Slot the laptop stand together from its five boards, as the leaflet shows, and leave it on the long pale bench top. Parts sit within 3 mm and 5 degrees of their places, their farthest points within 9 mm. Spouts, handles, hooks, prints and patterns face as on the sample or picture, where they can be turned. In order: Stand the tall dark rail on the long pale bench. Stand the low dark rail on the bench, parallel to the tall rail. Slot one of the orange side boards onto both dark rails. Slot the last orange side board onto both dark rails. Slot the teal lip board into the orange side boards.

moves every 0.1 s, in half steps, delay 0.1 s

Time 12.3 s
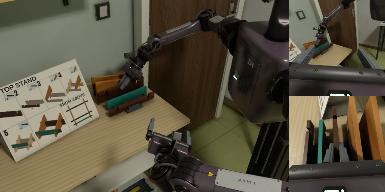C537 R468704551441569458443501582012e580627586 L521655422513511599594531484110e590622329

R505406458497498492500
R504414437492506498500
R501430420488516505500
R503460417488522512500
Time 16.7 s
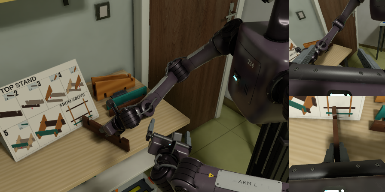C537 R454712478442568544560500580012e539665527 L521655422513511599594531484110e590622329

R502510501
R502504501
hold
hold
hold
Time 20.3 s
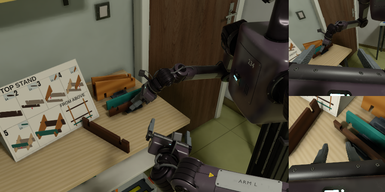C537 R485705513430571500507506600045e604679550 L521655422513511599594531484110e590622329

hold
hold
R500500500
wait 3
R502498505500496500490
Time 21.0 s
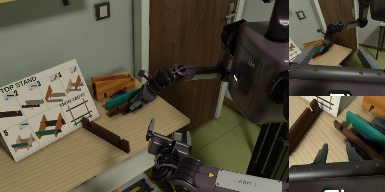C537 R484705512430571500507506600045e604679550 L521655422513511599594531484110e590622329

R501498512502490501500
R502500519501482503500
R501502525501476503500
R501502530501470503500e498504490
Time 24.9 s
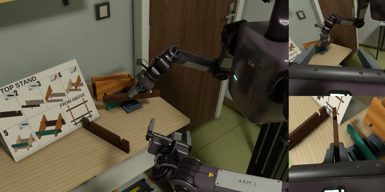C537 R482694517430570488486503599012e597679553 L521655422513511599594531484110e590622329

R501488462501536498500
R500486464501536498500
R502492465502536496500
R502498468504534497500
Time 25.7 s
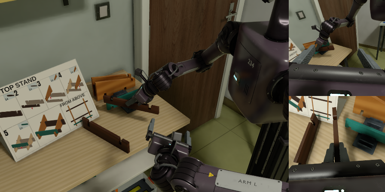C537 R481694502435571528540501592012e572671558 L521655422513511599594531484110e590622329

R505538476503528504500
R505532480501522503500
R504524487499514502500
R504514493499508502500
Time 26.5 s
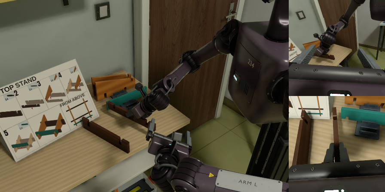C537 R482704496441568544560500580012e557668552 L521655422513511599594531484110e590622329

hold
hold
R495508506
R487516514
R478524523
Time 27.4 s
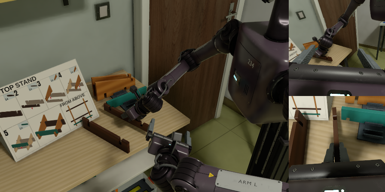C537 R475711501442568544560500580012e555666554 L521655422513511599594531484110e590622329

R496526505
R501520503
R501514503
R502510501
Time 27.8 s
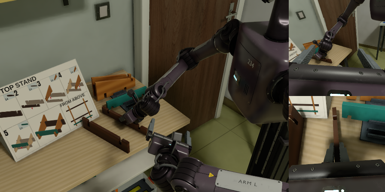C537 R473717503441568543559500580012e554665554 L521655422513511599594531484110e590622329

R502506501
hold
hold
R502502501
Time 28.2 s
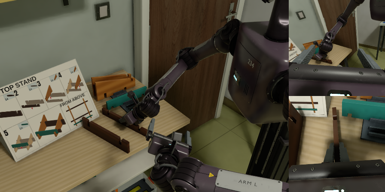C537 R473719503441568543559500580012e553664554 L521655422513511599594531484110e590622329

R502504501
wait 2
R501502503
R498502504498500499524
hold
R499500502
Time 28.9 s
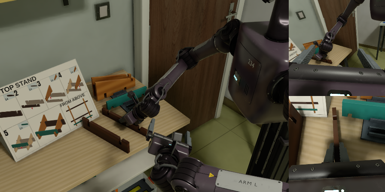C537 R473719503441568543559500580012e553664554 L521655422513511599594531484110e590622329

hold
hold
hold
R502496501
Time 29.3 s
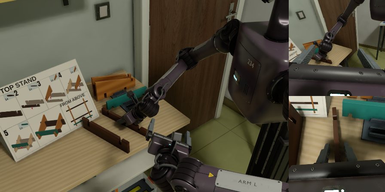C537 R473719503441569543560500580036e553664554 L521655422513511599594531484110e590622329

R502484501
R501468503
R500448504499494502500
R497434510497488505500
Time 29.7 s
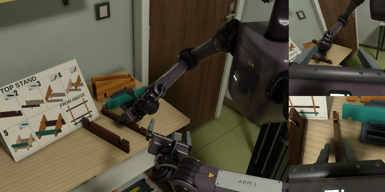C537 R473714503441569542559501581036e554665554 L521655422513511599594531484110e590622329

R493438523495480511500
R485450535493474514509
R480458546490470515500
R479464557488468514500e544426577
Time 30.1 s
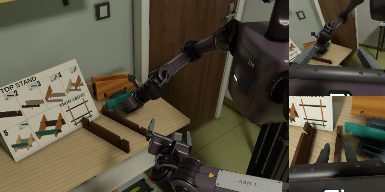C537 R470702509429565529544509589036e560659564 L521655422513511599594531484110e590622329

R481466566492466512500e549414573
R484466570495464511500
R490468575498464508500
R499472580502464505500
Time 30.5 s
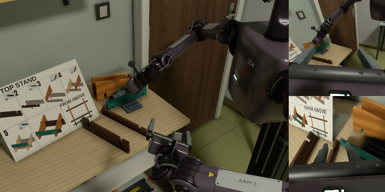C537 R466695524420559505519516597045e570639581 L521655422513511599594531484110e590621329

R507478581506464505500
R515484579508466502500
R517494569509472500500
R517500557507478499500
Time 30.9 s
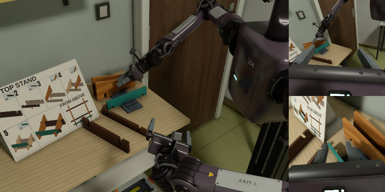C537 R467690541419558487493512599045e578614587 L521655422513511599594531484110e590622329

R515502538504484497500
R511500523503490499500
R505500512
R504498506
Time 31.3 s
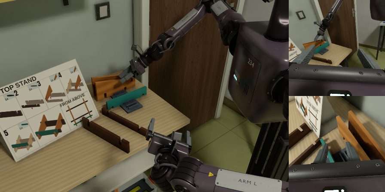C537 R470691549422559481482509598045e581605587 L521655422513511599594531484110e590622329

R504498502500498500500
hold
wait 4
R502498496
hold
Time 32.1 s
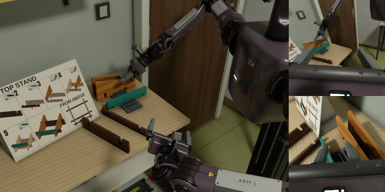C537 R470691550422559480481509598045e581604587 L521655422513511599594531484110e590622329

R504496497
hold
hold
R498500504503496499490 L497504505498494499460
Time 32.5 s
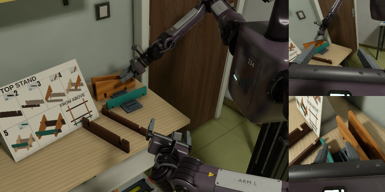C537 R470691549422559480481509598045e581604587 L521655422513511599594531484110e590622329

R493502510504490497500 L490512511496488498460
R488504516504482497500 L482522518493482496460
R481506520506476496500 L474528525492476494500
R478508523509472495500 L470534530490470493460
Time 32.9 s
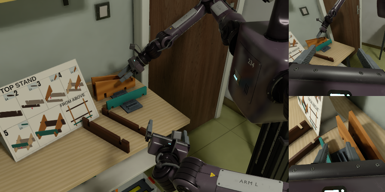C537 R468692551424561475474507596045e580605587 L518658424505514599595529491101e591622329

R476510526509468495500 L466538532488466492460
R478512527509468495500 L464540532489466490473
R480516523509472495500 L464542532490466488500
R480526517506478496500 L466542532490466488500
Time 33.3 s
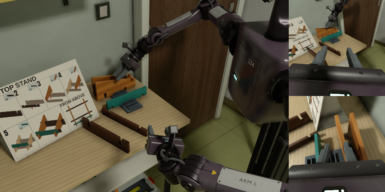C537 R463694557434565463453502588035e578615587 L511667432483522596597523512044e590625330

R482534509505482498500 L465540530490466488500
R488536501 L465540530490466488500
R495536497503496499500 L466542528490466488500
R498534495 L468542529493466488500
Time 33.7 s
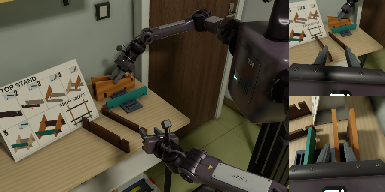C537 R458702559440568457441500581035e572629584 L502676439462532587592516535045e586630332

R498530495 L467540531494466486500
R499522497 L468542529494466486500
R499510497500500500465 L466542528495466487500
R501502498 L468542529496466485500
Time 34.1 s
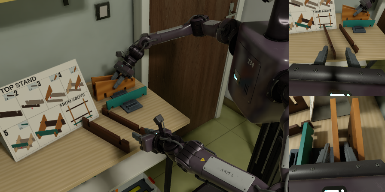C537 R457709559441568457441500580035e570634582 L494686446445541573582509557045e577636337

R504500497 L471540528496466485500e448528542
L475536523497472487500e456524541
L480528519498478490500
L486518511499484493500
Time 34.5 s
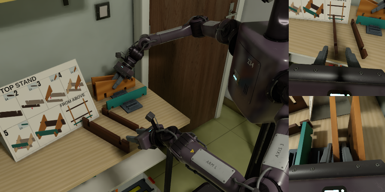C537 R457710559441568456440500580015e570635582 L487695453435550557567502575045e567643346

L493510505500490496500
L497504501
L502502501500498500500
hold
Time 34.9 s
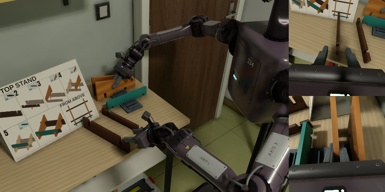C537 R457710559441568456441500580013e570635582 L485698455432553551560500580045e564646350

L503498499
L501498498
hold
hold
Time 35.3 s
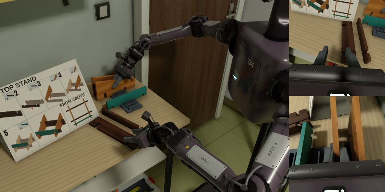C537 R457710559441568456441500580012e570635582 L485698455432553551560500580045e564646350

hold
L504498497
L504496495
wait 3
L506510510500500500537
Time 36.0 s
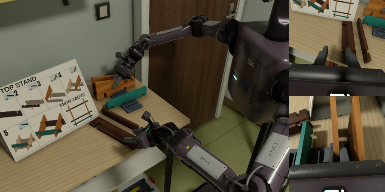C537 R457710559441568456441500580012e570635582 L485698455432553551560500580045e565646350

L510522521
L515536534
L516548544
L518554545
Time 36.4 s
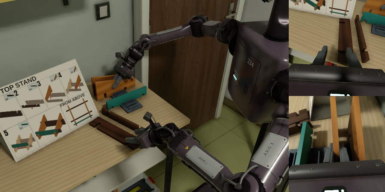C537 R457710559441568456441500580012e570635582 L487704461432553551560500580056e563649353

L516552541500500500500
L509548531
L502542519
L497534510
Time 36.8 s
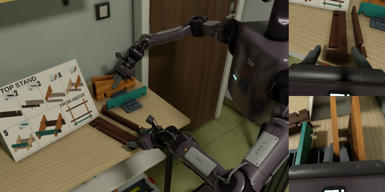C537 R457710559441568456441500580012e570635582 L489716469432553551560500580082e561656362

L497526505
L499518502
L500512500
hold
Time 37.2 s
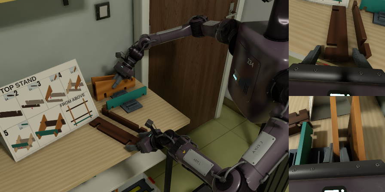C537 R457710559441568456441500580012e570635582 L488721470432553551560500580082e560659365

hold
L501496498500500500460
L501498498500500500460
L501498498500500500460
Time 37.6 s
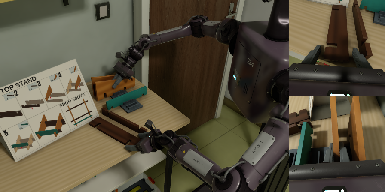C537 R457710559441568456441500580012e570635582 L488722470432553550560500580082e560659366

L503498499500500500460
L503498499500500500460
L503498499502500501490
L503498499502500501490
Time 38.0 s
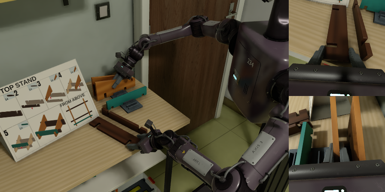C537 R457710559441568456441500580012e570635582 L488722470432553550560500580061e560659366

L501498498500500500490
hold
hold
hold
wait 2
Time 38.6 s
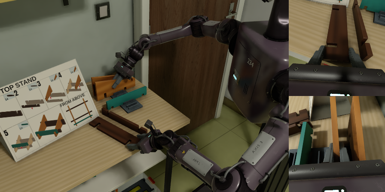C537 R457710559441568456441500580012e570635582 L488722470432553551560500580061e560659366

L503498488
L503498475
L502498465
L502498459
L502498459
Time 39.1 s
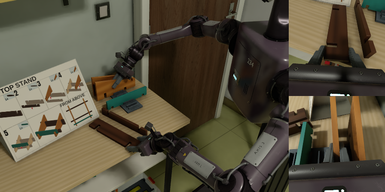C537 R457710559441568456441500580012e570635582 L488722466432553551560500580061e562658362

L503498462
L502498468
L503498477502500501527
L502498487
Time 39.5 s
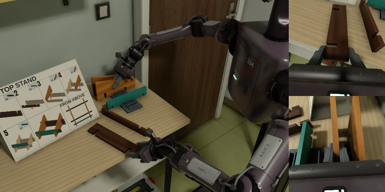C537 R457710559441568456441500580012e570635582 L488722458432553550560500580061e565656357

hold
hold
hold
hold
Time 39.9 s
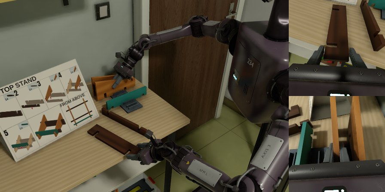C537 R457710559441568456441500580012e570635582 L488722456432553551560500580072e565655356

hold
hold
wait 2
L504498497504500497500
L504500497508500493500
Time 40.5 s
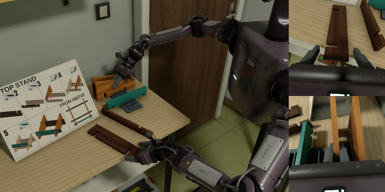C537 R457710559441568456441500580012e570635582 L488722456432553551560500580088e565655356

L504500495514500489500
L504500495520500487500
L507502495524500483500
L505502494528500480500
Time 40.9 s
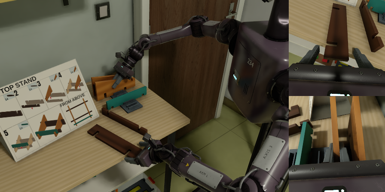C537 R457710559441568456441500580012e570635582 L489722456436553556559487579088e567655355

L505502494528500480500
L506500496528500480500
L506500496528500478500
L503500495528500478500
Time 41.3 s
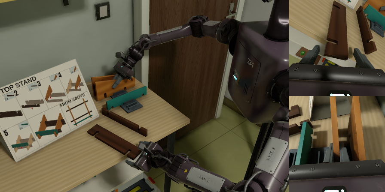C537 R457710559441568456441500580012e570635582 L490723455444549567555462574088e569656353

L503500495529500481500
L504500495529500481500
L504500495528500480500
L502498496528500480500
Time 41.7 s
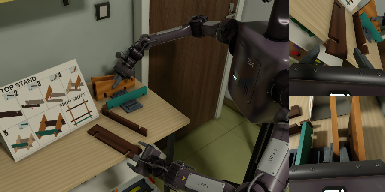C537 R457710559441568456441500580012e570635582 L490723454452542577547438563088e571657353

L502500496528500478500
L502498496528500480500
L501498498528502480500
L499498497529500481482
